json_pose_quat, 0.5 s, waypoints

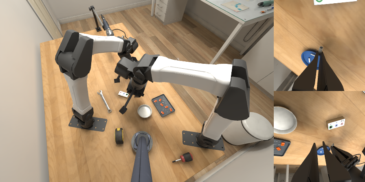R 200 73 113, 36 14 -92, 15 97 20, 15. L 347 104 42, 1 -37 -93, 47 82 -32, 6. Camera -92 10 631, 53 8 -85, 15 -99 0
{"right": {"position": [0.200, 0.073, 0.113], "rotation": [0.178, 0.092, 0.976, 0.088], "gripper": 0.015}, "left": {"position": [0.347, 0.104, 0.042], "rotation": [0.049, 0.238, 0.953, -0.182], "gripper": 0.006}}

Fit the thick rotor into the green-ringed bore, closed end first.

{"right": {"position": [0.217, 0.120, 0.139], "rotation": [0.305, 0.206, 0.914, 0.168]}, "left": {"position": [0.320, 0.135, 0.067], "rotation": [-0.038, -0.010, 0.962, -0.270], "gripper": 0.000}}
